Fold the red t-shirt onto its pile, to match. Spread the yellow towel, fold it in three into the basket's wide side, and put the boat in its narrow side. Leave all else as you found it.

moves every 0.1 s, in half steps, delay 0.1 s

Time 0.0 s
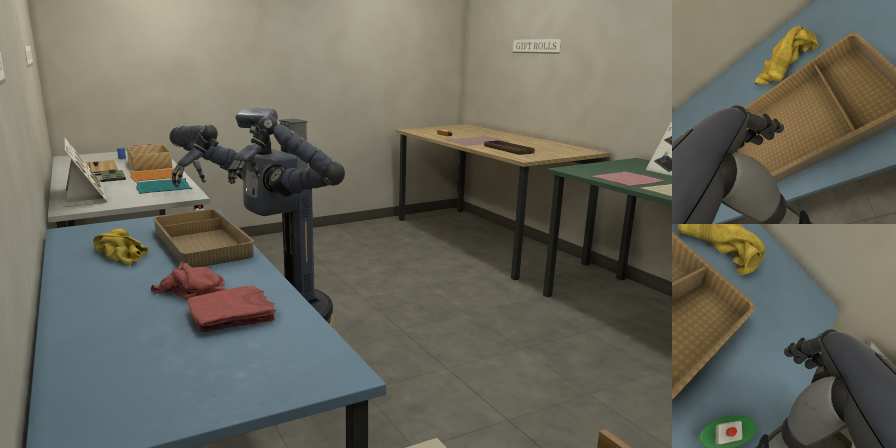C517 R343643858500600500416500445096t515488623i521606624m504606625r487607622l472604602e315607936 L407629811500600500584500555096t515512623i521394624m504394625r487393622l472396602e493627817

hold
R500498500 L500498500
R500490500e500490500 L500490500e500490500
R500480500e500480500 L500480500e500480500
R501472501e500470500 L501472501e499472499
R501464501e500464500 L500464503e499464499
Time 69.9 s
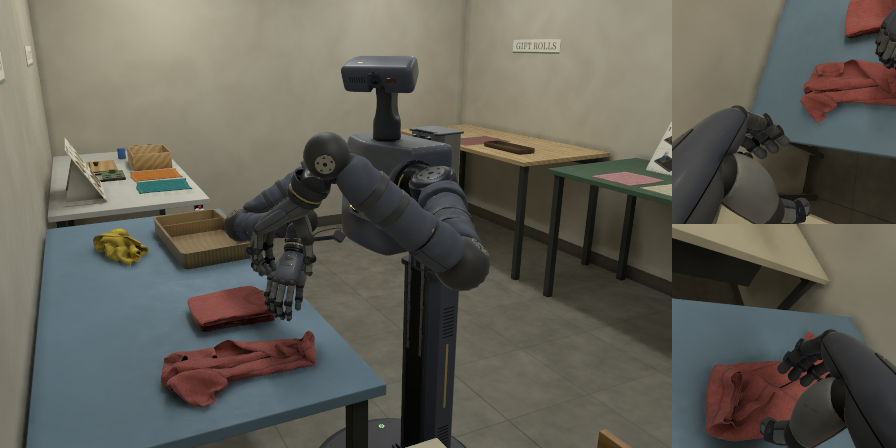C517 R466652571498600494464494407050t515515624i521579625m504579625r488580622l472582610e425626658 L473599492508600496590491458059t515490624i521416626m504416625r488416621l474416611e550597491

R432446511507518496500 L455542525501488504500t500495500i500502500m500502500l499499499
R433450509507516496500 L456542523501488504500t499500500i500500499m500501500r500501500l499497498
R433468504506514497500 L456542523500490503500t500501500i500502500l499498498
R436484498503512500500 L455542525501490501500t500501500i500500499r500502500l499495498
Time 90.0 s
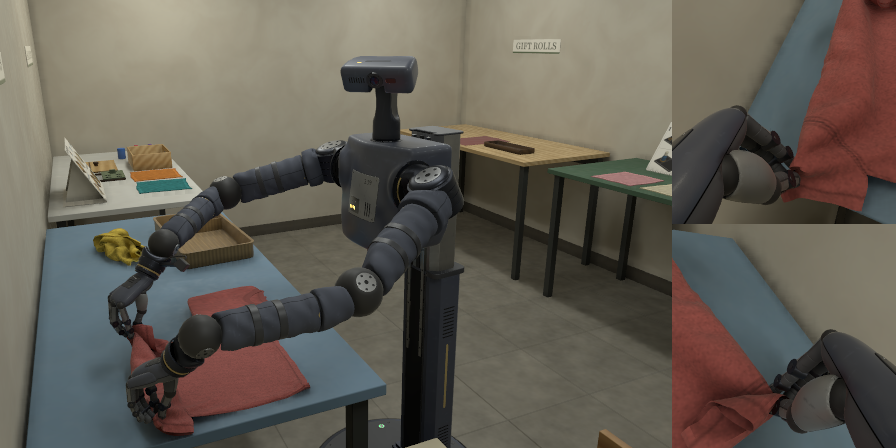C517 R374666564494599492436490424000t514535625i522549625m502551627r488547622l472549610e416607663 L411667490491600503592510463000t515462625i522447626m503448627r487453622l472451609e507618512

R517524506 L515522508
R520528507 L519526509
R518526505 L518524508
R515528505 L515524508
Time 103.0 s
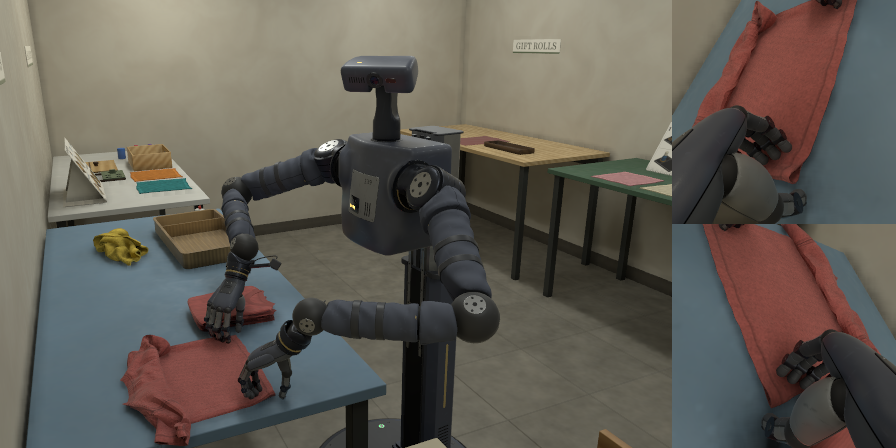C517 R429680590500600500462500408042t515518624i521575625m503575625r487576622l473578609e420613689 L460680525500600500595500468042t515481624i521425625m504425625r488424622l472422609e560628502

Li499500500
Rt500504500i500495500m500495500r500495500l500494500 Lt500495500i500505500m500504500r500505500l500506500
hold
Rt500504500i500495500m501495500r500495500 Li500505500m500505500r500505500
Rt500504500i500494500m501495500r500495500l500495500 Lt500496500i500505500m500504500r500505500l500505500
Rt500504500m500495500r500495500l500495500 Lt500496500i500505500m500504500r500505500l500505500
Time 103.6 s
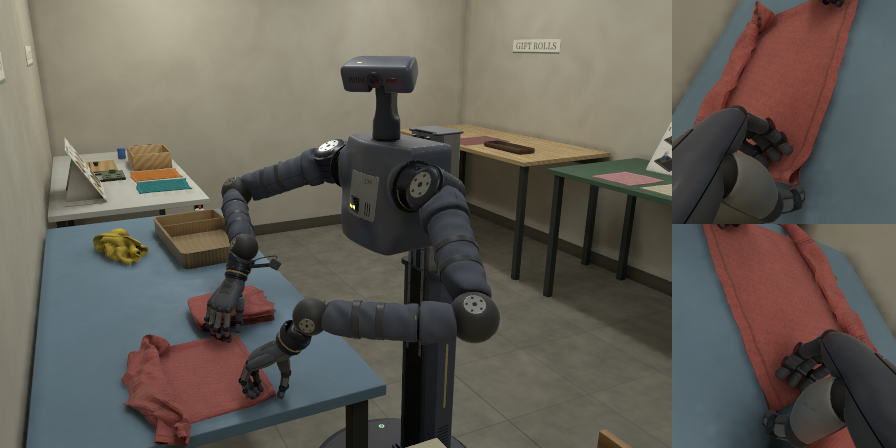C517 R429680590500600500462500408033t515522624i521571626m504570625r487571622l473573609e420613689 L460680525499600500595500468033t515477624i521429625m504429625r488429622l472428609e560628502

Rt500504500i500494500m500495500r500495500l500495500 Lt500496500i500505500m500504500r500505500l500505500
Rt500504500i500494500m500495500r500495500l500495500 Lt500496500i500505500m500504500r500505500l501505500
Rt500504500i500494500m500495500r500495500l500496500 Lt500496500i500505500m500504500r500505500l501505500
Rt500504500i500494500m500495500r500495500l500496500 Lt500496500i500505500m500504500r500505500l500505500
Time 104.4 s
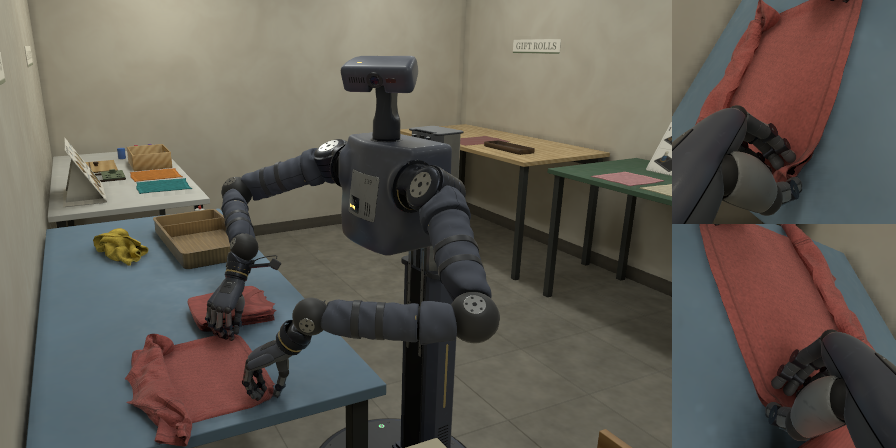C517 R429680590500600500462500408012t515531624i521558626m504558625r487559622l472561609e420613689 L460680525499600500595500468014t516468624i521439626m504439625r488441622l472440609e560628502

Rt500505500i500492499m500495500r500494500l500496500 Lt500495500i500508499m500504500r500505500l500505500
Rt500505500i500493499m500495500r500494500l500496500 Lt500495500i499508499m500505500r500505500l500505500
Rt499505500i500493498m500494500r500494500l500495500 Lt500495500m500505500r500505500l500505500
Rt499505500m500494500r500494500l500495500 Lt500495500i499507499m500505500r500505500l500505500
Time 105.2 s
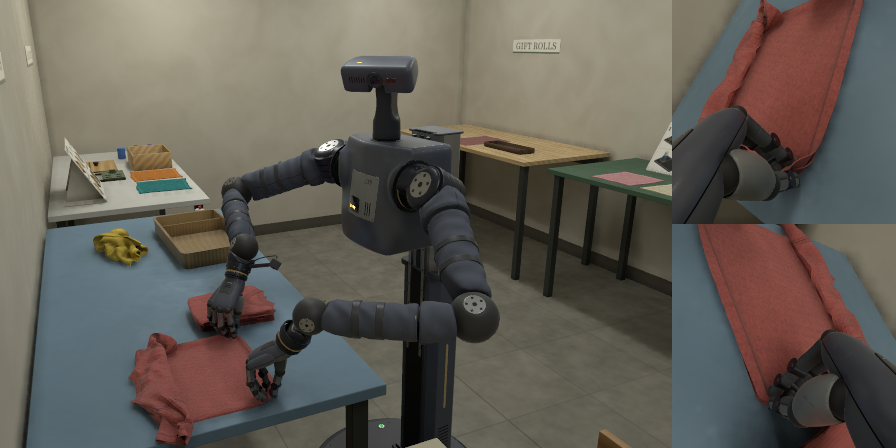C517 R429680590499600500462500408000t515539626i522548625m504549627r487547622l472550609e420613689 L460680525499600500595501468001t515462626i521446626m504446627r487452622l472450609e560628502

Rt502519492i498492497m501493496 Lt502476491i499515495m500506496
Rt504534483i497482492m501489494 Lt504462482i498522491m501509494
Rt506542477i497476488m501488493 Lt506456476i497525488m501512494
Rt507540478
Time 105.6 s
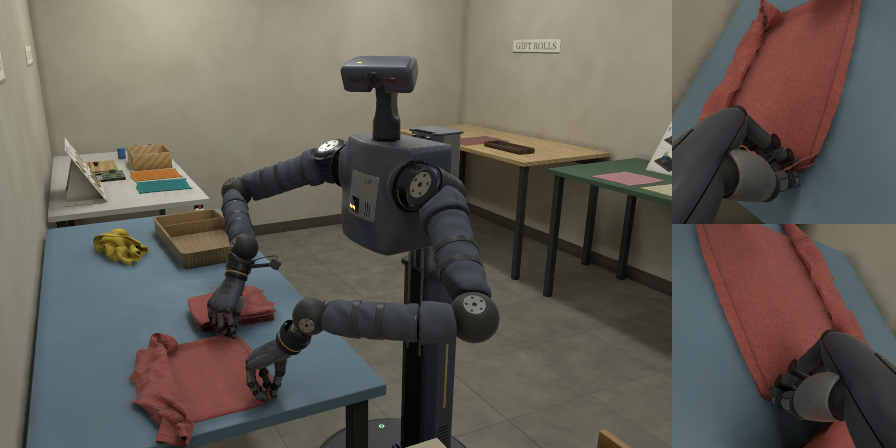C517 R429680590500600500462500408000t513545624i521549625m503546625r487547622l472549609e420613689 L460680525500600500595500468000t515462626i522448626m504447626r488453622l472451609e560628502

Rt507537479
hold
hold
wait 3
R501488499491500502500
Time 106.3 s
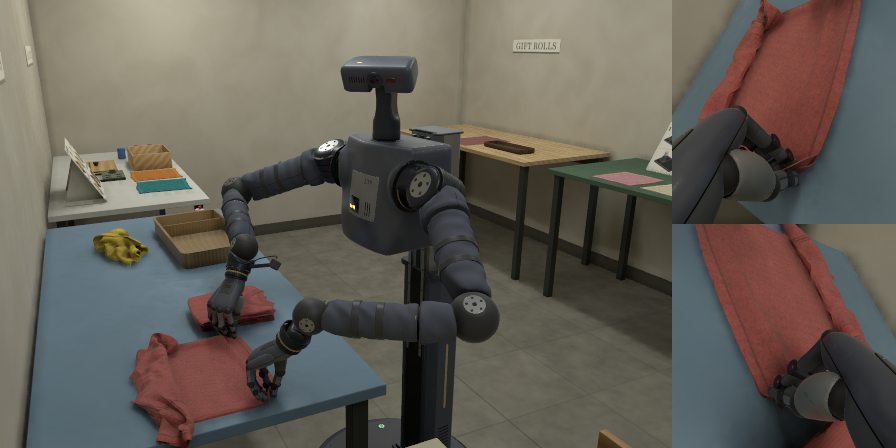C517 R429680590500600500462500408000t514548624i522548625m505547625r487547622l472549609e420613689 L460680525500600500595500468000t515461626i521448626m504447626r488453622l472451609e560628502

R501480499483502505500t506535480i496479489r500501500
R500484500t504522489i498489495m499498498r499507501l498506501
R500494500496500501500t502493499i499509500m499515501r499519501l498515502
Rt501476501i499522501m499526500r498526500l500527500
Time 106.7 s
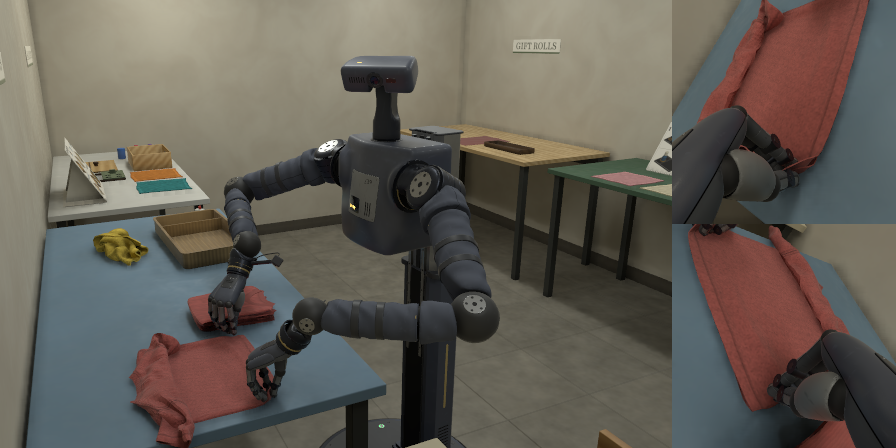C517 R429677589497600492461492408000t514549623i524551626m504550625r487554623l470555610e422613693 L460680525500600500595500468000t515461626i521448626m503447626r488453622l472451609e560628502

Rt501471502i499522501m500522501r500521499
Rt501475502i499517500m500513500r502511499l502513499
Rt500487500i499509499m500507499r502505499l502505499
Rm500504499
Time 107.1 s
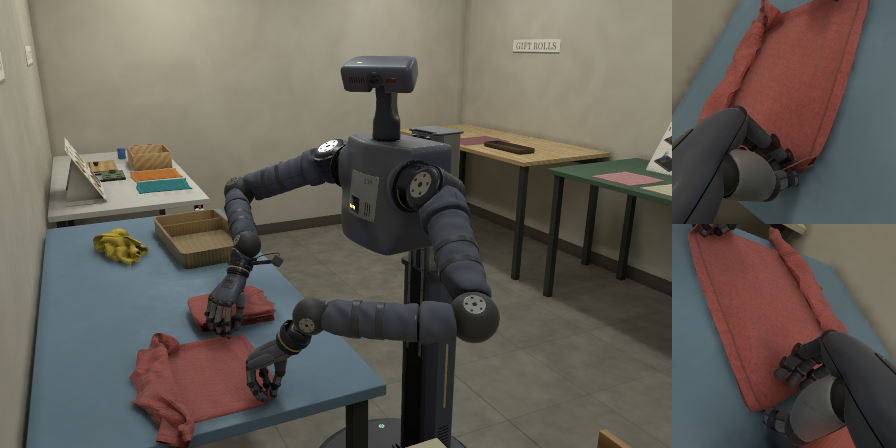C517 R429677589497600492461492408037t515520625i522573626m504572626r488574622l472576610e422613693 L460680525500600500595500468000t515461626i521448626m503447626r488453622l472451609e560628502

hold
Rl500501500
R500502500
R500508500
R500514500
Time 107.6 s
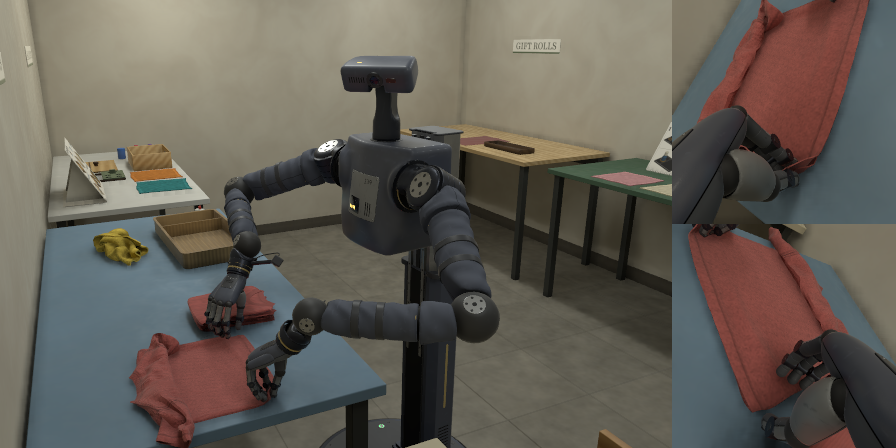C517 R429678589497600492461492408042t515518624i521575625m504575625r488576621l473578609e422614693 L460680525500600500595500468000t515461626i521448626m503447626r488453622l472451609e560628502

R500516500
R500514500
R500510500
R500508500
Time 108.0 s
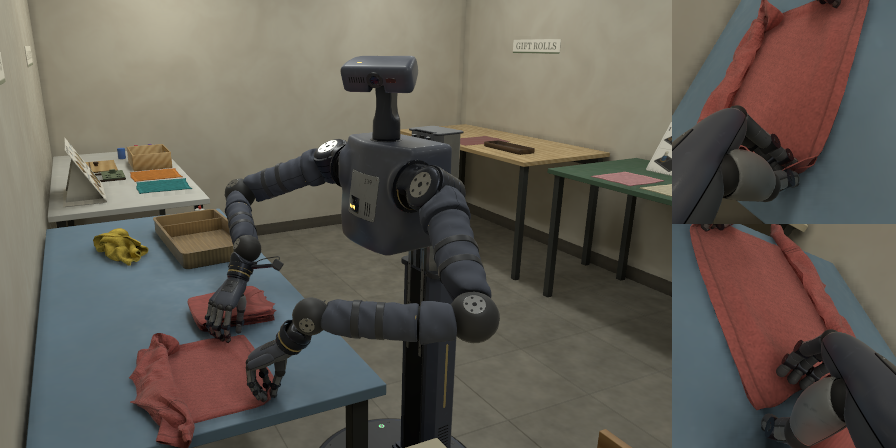C517 R429680589497600492461492408042t515518624i521575625m504575625r488576621l473578609e422615693 L460680525500600500595500468000t515461626i521448626m503447626r488453622l472451609e560628502

hold
hold
Rt500505500i500495500m500495500r500495500l500495500
hold
hold
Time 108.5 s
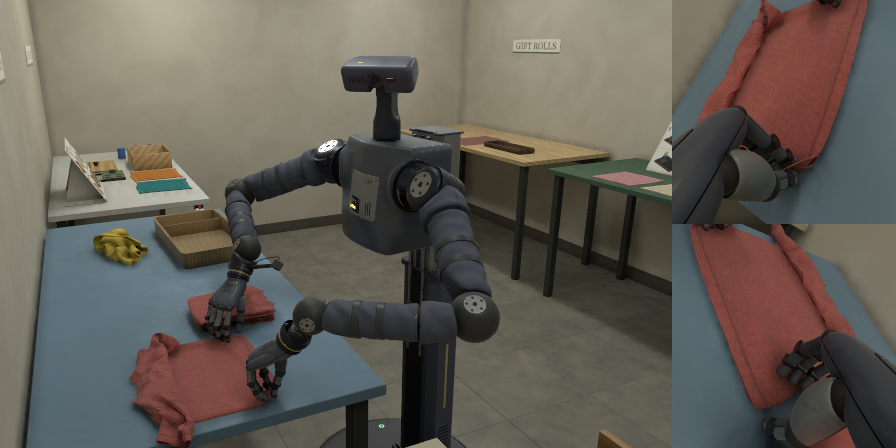C517 R429680589497600493461492408040t515518624i521573625m504573625r488573621l473576609e422615692 L460680525500600500595500468000t515461626i521448626m503447626r488453622l472451609e560628502

Rt501505500i500495500m500495500r500496500l500495500
Rt501505500i500495500m500495500r500496500l500495500
Rt501506500r500496500l500495500
Ri500495500m500495500r500496500l500495500
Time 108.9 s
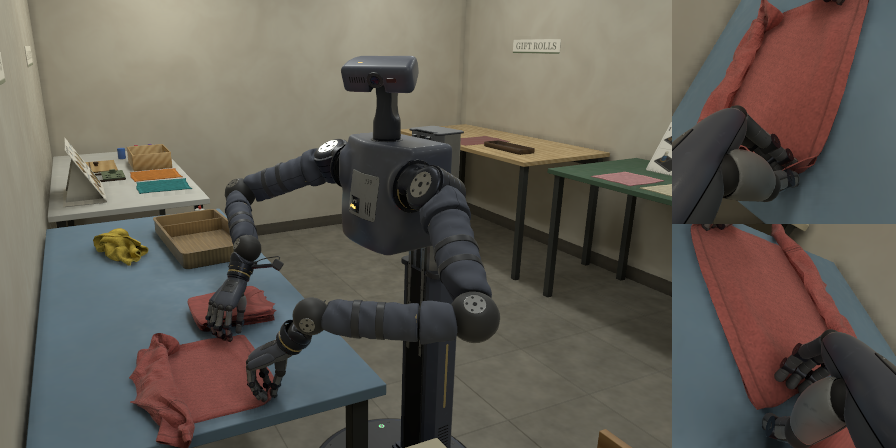C517 R429680590497600493461492408032t515520625i521567625m504567625r488568621l472569609e422615692 L460680525500600499595500468000t515461626i521448626m503447626r488453622l472451609e560628502

Rt500506500i500495500m500495500r500496500l500495500
Rt500506500i500495500m500495500r500496500l500495500
Rt500507500i500495500m500495500r500496500l500495500
Rt500507500i500495500m500495500r500496500l500495500
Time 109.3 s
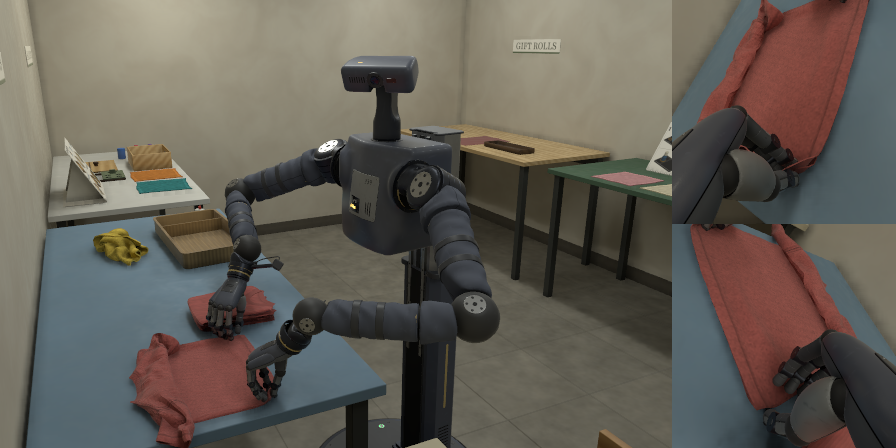C517 R429680589497600493461492408022t515524625i521561625m504561625r488563621l472564609e422615692 L460680525500600499595500468000t515461626i521448626m503447626r488453622l472451609e560628502

Rt500507500i500495500m500495500r500496500l500495500
Rt500508499i500495500m500495500r500496500l500495500
Rt500508499i500495500m500495500r500496500l500495500
Rt500508499i500494500m500495500r500496500l500494500
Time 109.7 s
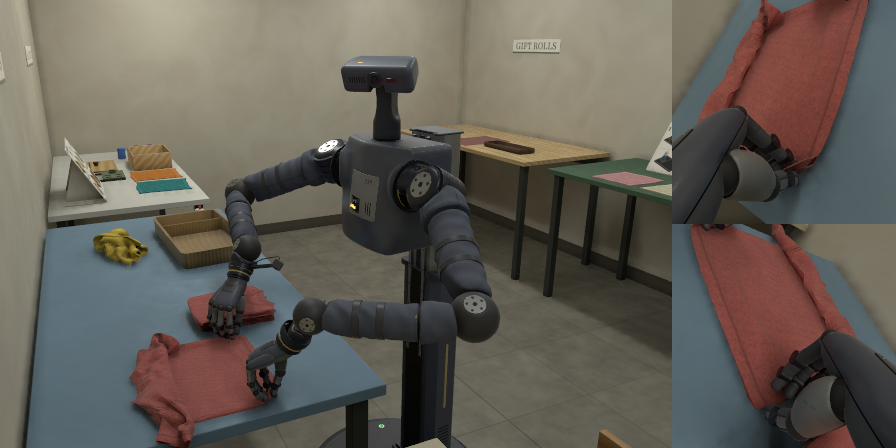C517 R429680589497600492461492408010t515530625i521555626m504555625r488558621l472557609e422615692 L460680525500600499595500468000t515461626i521448626m503447626r488453622l472451609e560628502

Ri500494500m500495500r500495500l500494500
Rt500505500i500494499m500495500r500495500l501494500
Rt500505500i500495498m500495500r500495500
Rt500505500r500495500
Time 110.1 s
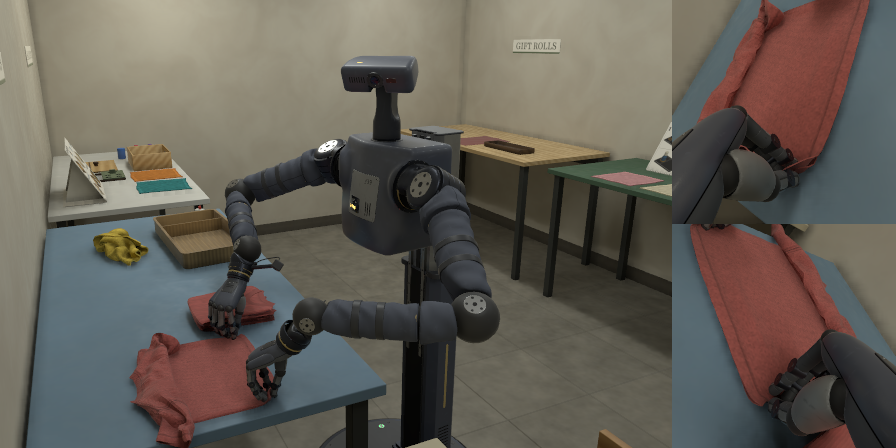C517 R429680589497600492461492408000t515536624i521549625m504549626r488553622l472550610e422615692 L460680525500600500595500468000t515461626i521448626m503447626r488453622l472451609e560628502

Rt500506500r500495500
Rt500506500
Rt500507500
Rt500508499
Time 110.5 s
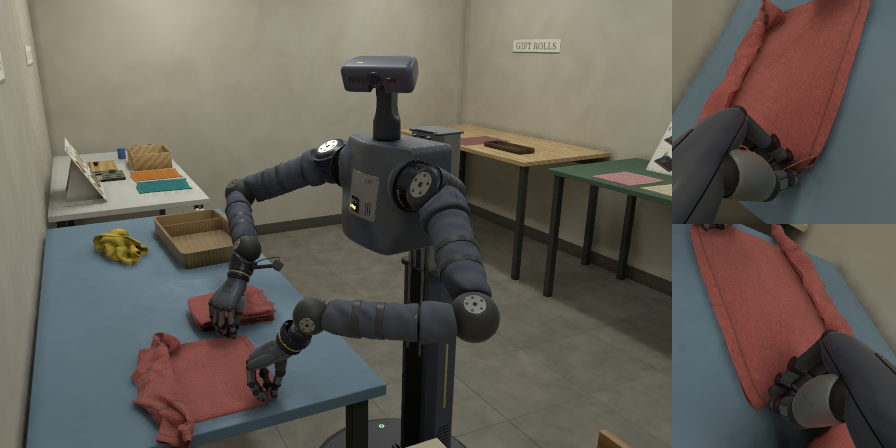C517 R429680589497600492461492408000t515539625i522549625m504547626r488547622l473549609e422615692 L460680525500600500595500468000t515461626i521448626m503447626r488453622l472451609e560628502

Rt501511496i499497499m501497498
Rt503525488i498488495m501493496
R500506500t505537479i497480491m501489494
Rt506537478i497478489m501489494
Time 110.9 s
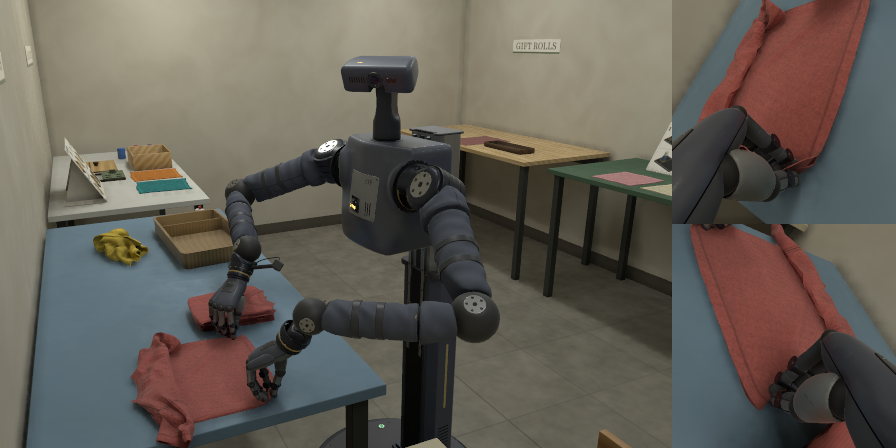C517 R429680589497600492461492408000t514545624i521551626m504546625r488547622l473549609e422615692 L460680525500600500595500468000t515461626i521448626m503447626r488453622l472451609e560628502

Rm501490494
hold
hold
Ri496479489
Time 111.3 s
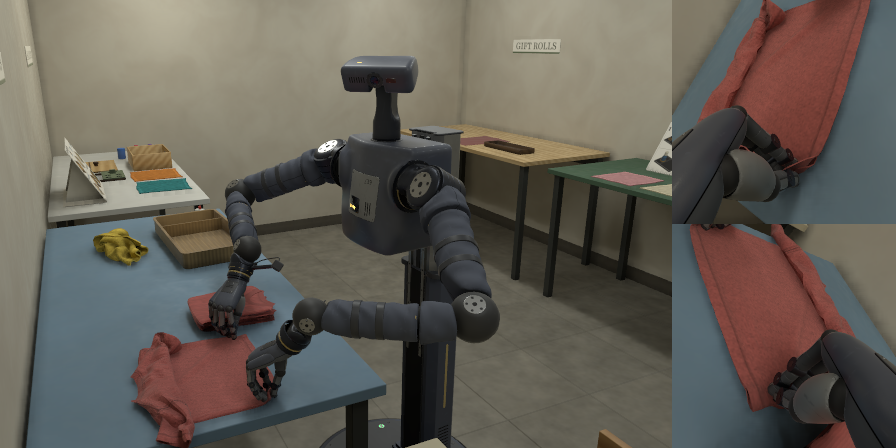C517 R429680589497600492461491408000t514548623i522550626m504546625r488547622l473549609e422615692 L460680525500600500595500468000t515461626i521448626m503447626r488453622l472451609e560628502

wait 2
R503494497506500497500
R505480493513500496500
R509478483511500498500t505527485i497483492m501494496r499503501l499503500
R515490478t503505496i499499498m500508501r500508500l498508501
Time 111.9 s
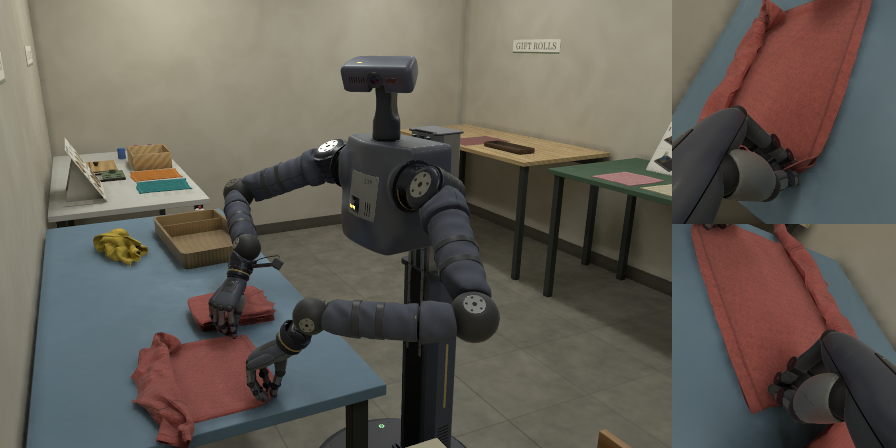C517 R430678588499600497461497408000t514548623i522550626m504546625r488547622l473549609e420613688 L460680525500600500595500468000t515461626i521448626m503447626r488453622l472451609e560628502

R512498481501500499500t501482501i499515500m500520501r499518501l499520501
Rt501475502i500518501m500521502r500519500l500520500
R499506499i499516500m500514501r501513500l501514499
R499514501t500486501m501510500r501509499l501507499
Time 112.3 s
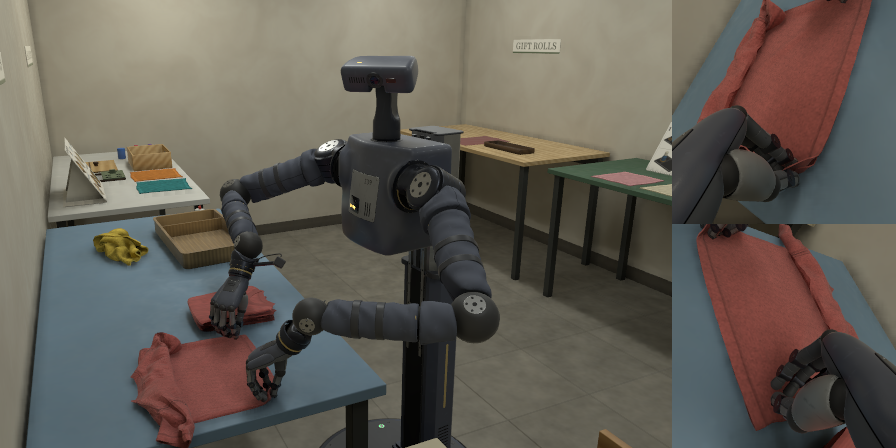C517 R432677585499600499461499408019t515531624i522565626m503564626r487565622l472568610e420614685 L460680525500600500595500468000t515461626i521448626m503447626r488453622l472451609e560628502

R501518501t500495500l501504499
R500518500
R500514500i500501500
R500508500
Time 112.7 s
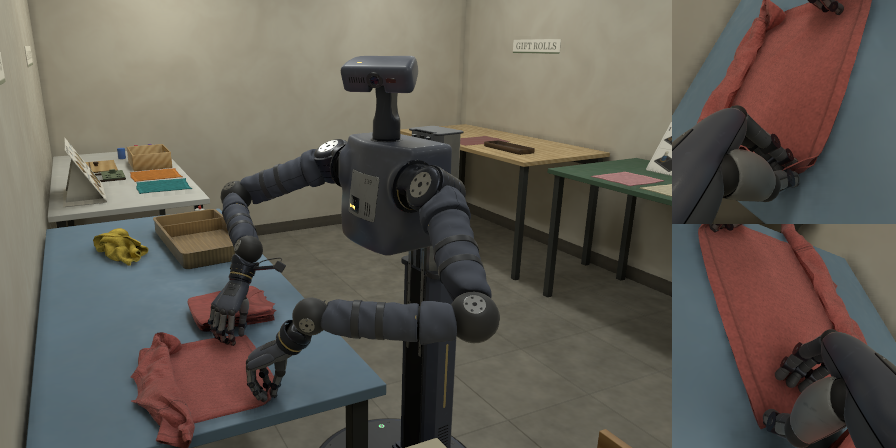C517 R432680586499600499461498408033t515522624i521570625m504570625r488571621l473573609e420615685 L460680525500600500595500468000t515461626i521448626m503447626r488453622l472451609e560628502

hold
hold
Rt500505500i500495500m500496500r500496500l500495500
Rm500495500
Ri500495500r500496500l500495500
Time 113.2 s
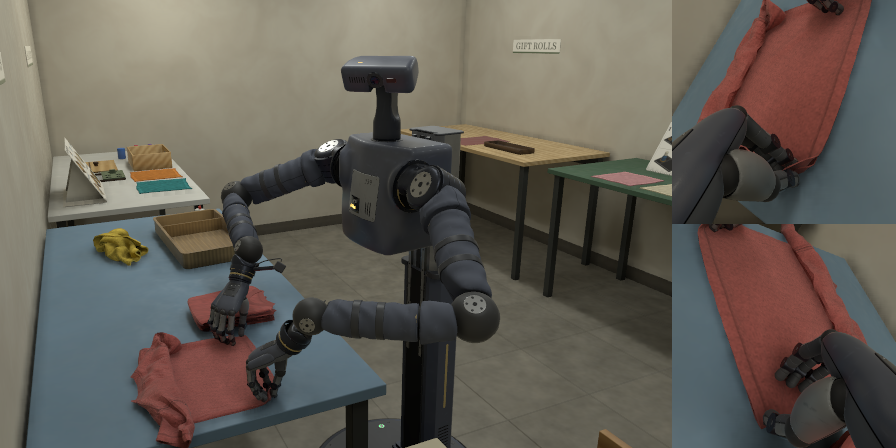C517 R432680585499600498461498408028t515525624i521568626m504568625r488569621l473570609e420615685 L460680525500600500595500468000t515461626i521448626m503447626r488453622l472451609e560628502

Rt500504500i500494500m500495500r500496500l500495500
Rt500504500i500494500m500495500r500496500l500495500
Rt500504500i500494500r500496500
Rt500504500i500494500m500495500r500496500l500496500
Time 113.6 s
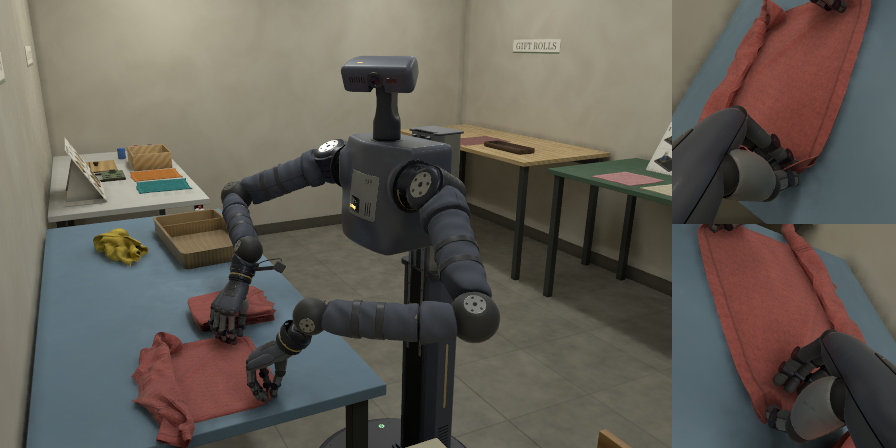C517 R432680585499600498461498408018t515529624i521562626m504562625r488564621l473565609e420615685 L460680525500600500595500468000t515461626i521448626m503447626r488453622l472451609e560628502

Rt500504500i500494499m500495500r500496500l500496500
Rt500504500i500493499m500495500r500496500l500496500
Rt500505500i500493499m500495500r500496500l500496500
Rt500505500i500495500m500495500r500496500l500496500
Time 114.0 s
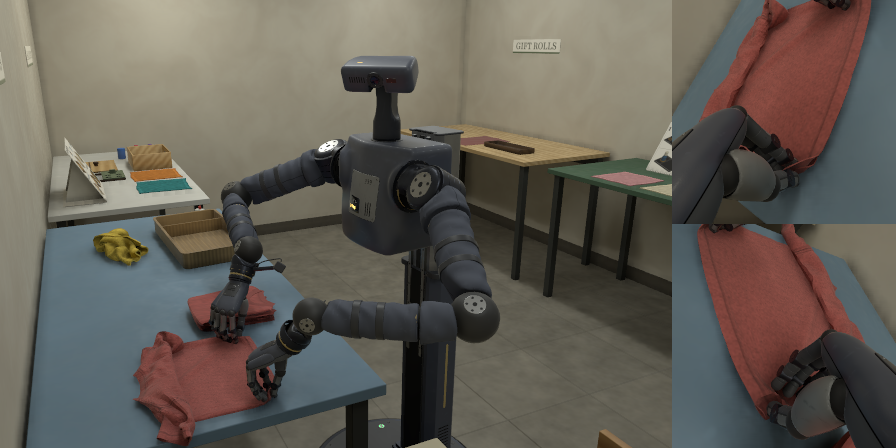C517 R432680585499600498461498408008t515533624i521556625m504556625r488559621l472560609e420615685 L460680525500600500595500468000t515461626i521448626m503447626r488453622l472451609e560628502

Rt500505500i500495500m500495500r500496500l500496500
Rt500505500i500494500m500495500r500496500l500496500
Rt500505500i500494499m500495500r500495500l500496500
Rt500505500i500494499m500495500r500495500l500495500
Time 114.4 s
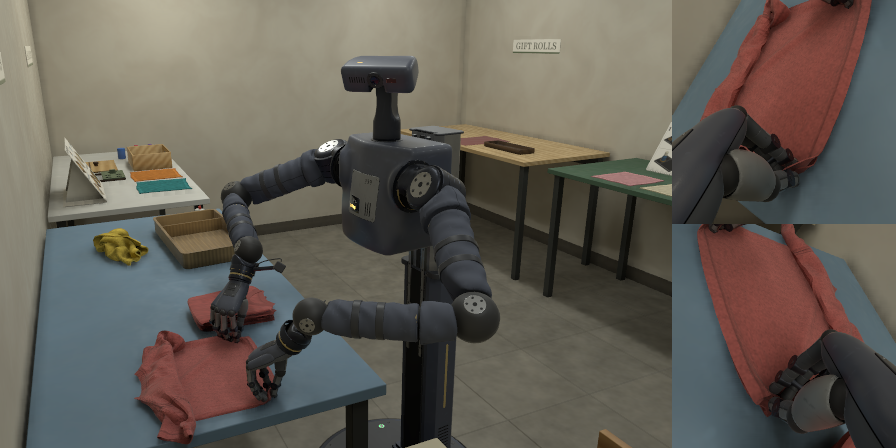C517 R432680585499600498461498408000t515537625i521551626m504551626r488554622l472555609e420615685 L460680525500600500595500468000t515461626i521448626m503447626r488453622l472451609e560628502

Rt500506500m500495500r500495500l500495500
Ri499497499m500498499r500495500l500495500
Rt502520493i498490496m500494497r500496500
Rt504534484i498483492m501490495
